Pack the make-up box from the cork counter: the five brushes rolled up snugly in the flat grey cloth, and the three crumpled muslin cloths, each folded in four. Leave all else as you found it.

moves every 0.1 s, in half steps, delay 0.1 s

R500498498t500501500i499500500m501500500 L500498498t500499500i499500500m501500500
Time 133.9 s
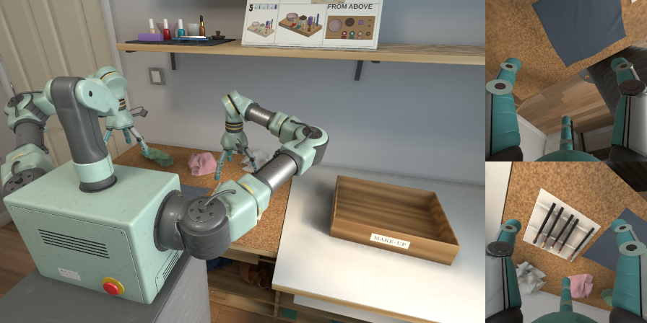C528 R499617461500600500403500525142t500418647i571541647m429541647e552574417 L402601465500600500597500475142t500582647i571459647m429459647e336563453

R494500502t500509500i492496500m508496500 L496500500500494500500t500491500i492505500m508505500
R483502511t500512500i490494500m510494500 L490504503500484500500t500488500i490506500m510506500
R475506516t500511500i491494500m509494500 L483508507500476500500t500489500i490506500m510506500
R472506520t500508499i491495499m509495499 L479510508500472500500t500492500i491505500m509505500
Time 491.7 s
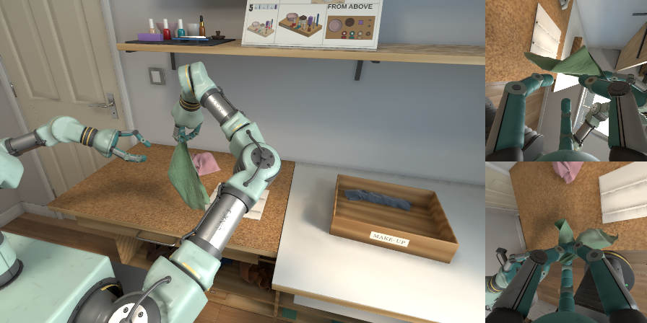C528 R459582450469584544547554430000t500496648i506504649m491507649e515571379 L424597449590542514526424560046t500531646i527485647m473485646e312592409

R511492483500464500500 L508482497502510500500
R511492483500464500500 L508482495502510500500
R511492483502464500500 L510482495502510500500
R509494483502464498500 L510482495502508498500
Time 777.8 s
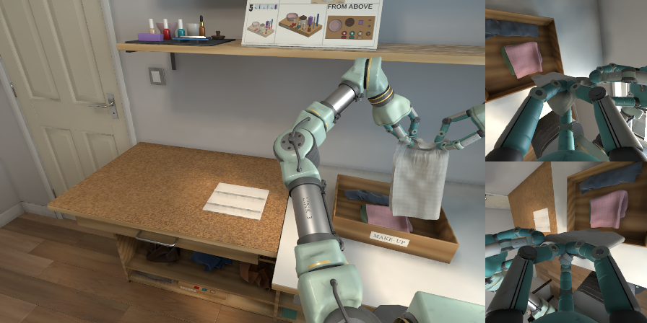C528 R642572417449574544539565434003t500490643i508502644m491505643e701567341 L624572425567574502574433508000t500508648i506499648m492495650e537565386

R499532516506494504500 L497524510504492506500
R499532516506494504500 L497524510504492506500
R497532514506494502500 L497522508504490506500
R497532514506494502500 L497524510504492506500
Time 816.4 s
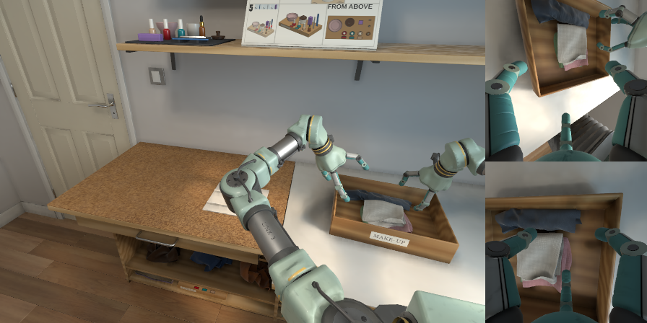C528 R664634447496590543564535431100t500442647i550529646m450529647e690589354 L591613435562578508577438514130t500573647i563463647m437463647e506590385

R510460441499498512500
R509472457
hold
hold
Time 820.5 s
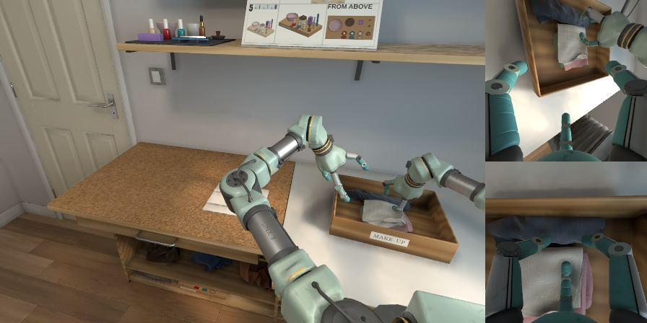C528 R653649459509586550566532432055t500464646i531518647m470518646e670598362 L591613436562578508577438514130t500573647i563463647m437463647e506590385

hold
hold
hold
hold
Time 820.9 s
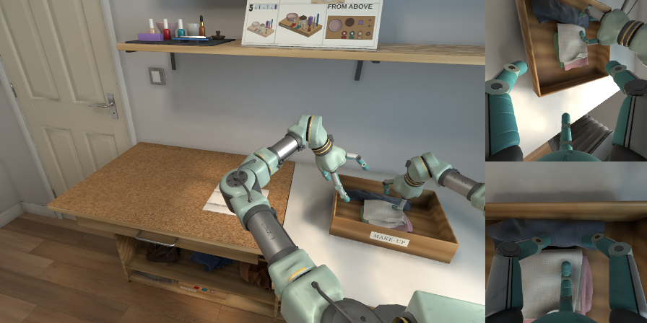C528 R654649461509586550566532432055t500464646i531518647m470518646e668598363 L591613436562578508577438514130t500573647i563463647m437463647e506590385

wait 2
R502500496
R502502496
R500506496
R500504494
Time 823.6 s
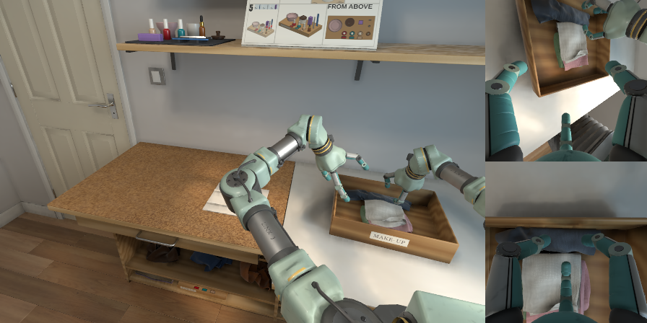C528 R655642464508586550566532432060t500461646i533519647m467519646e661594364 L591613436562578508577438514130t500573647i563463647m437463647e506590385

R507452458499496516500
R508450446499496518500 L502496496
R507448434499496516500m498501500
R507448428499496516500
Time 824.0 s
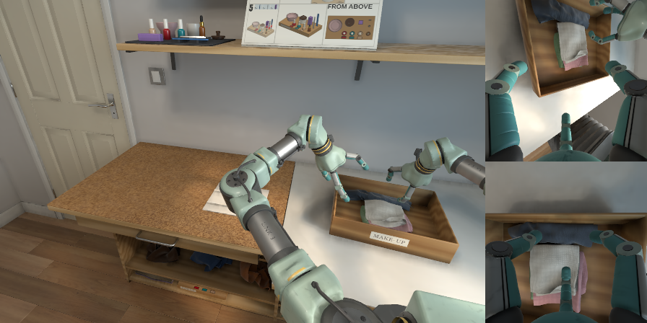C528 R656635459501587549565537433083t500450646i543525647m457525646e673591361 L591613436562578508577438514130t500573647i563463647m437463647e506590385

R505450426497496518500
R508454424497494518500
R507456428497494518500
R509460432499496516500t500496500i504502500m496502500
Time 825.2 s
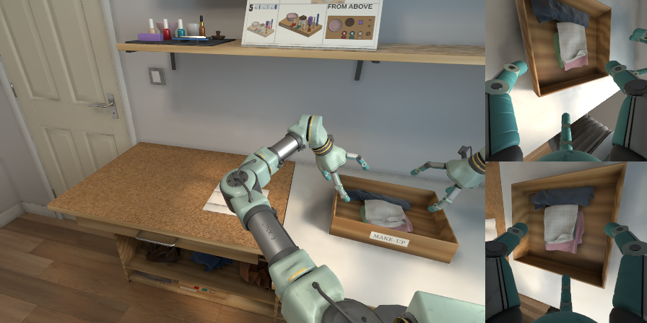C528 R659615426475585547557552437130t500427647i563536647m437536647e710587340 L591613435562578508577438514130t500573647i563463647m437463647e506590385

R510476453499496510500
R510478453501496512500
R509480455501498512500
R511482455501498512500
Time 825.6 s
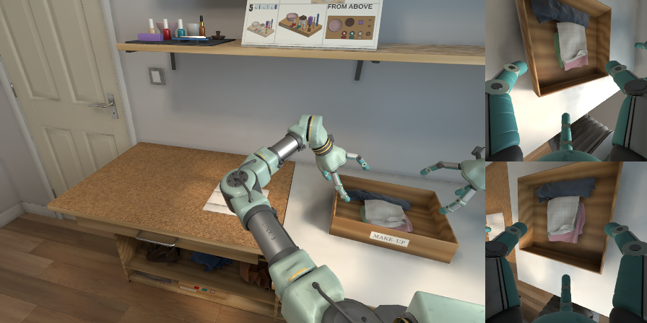C528 R660612418468583547555556438130t500427647i563536647m437536647e716588335 L591613435562578508577438514130t500573647i563463647m437463647e506590385

R511482457499498512500
R511484457499496510500
R509488457499496510500
R509490461499496510500
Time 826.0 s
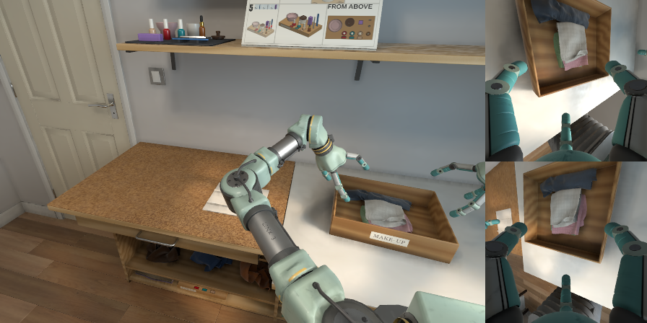C528 R662609411462580546552560439130t500427647i563536647m437536647e721589329 L591613435562578508577438514130t500573647i563463647m437463647e506590385

R506494472499498508500
hold
R500496494
hold
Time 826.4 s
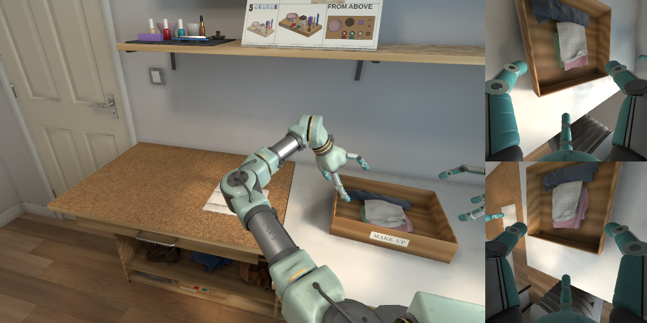C528 R663608407458579545550562439130t500427647i563536647m437536647e723591326 L591613435562578508577438514130t500573647i563463647m437463647e506590385

hold
hold
R500498498
hold
hold
R498498500
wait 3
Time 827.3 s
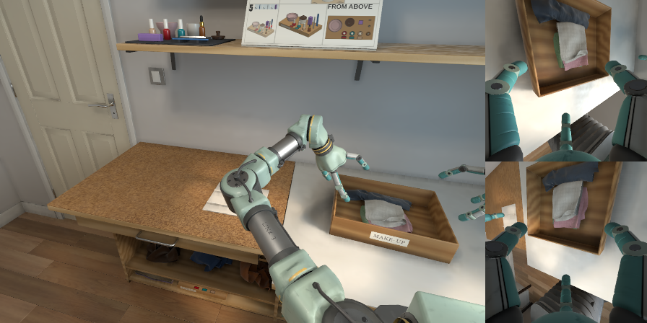C528 R663608407458579545550561439130t500427647i563536647m437536647e723591327 L591613435562578508577438514130t500573647i563463647m437463647e506590385

hold
hold
hold
hold
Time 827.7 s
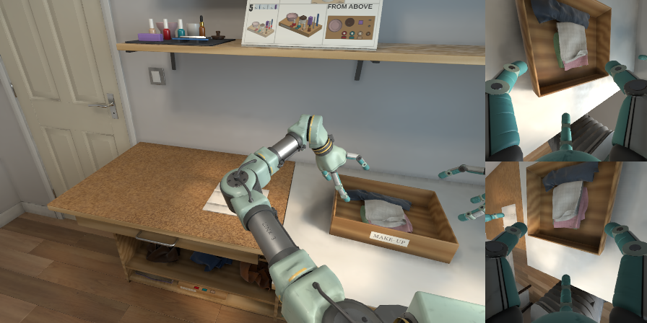C528 R663608407458579545550561439130t500427647i563536647m437536647e723591327 L591613435562578508577438514130t500573647i563463647m437463647e506590385

hold
hold
hold
hold
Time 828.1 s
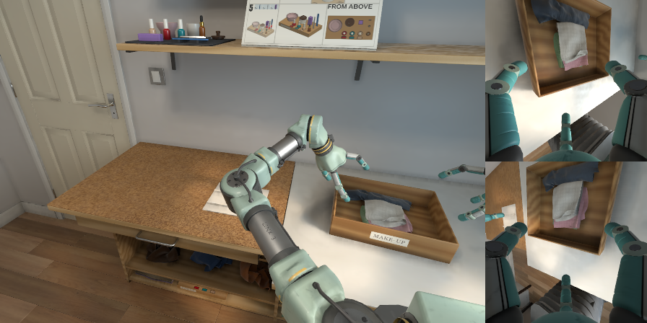C528 R663608407458579545550561439130t500427647i563536647m437536647e723591327 L591613435562578508577438514130t500573647i563463647m437463647e506590385

done
